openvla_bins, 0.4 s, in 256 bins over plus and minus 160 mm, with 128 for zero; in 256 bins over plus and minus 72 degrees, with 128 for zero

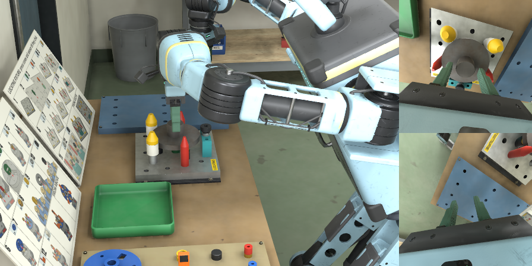R 6 -180 1892, 0 88 47, -66 35 -67, 38. L -62 -31 1696, 1 89 46, -9 -46 88, 59. Base. Camera 855, 0 -89 -46

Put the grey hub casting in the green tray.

128 128 128 128 128 128 89 128 118 123 128 128 128 136 128 128 128
